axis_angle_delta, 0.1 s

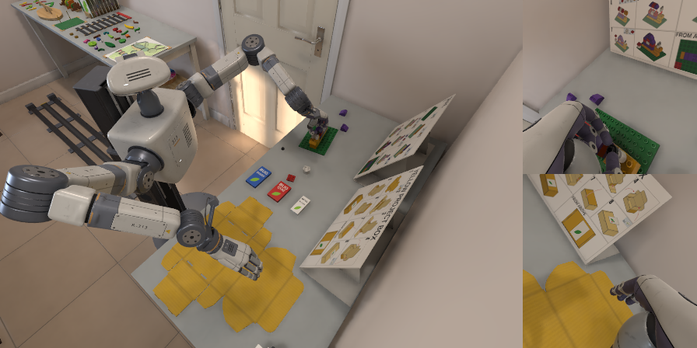R 463 -377 131, 0 0 -100, 100 0 0, 96, tips 15 -12 123, 21 106 124, 4 106 125, -13 107 122, -28 104 102. L 625 268 97, 8 -11 -99, -71 -70 2, 4, tips 18 -33 107, 19 -58 109, 7 -45 63, -10 -43 56, -22 -42 51. Base. Camera 614 -660 930, -16 61 -78, 97 24 -2

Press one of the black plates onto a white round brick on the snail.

right position: 0.0 0.0 0.0
left position: 0.0 0.0 -0.5; rotation: 0.20 0.78 0.59 0.4; gripper: 0.0; thumb: -0.1 -0.4 -0.2; index: 0.0 0.5 -0.3; middle: 0.0 0.0 0.0; ring: 0.0 0.1 0.0; little: 0.0 0.0 0.0
base: 0.0 0.0 0.0
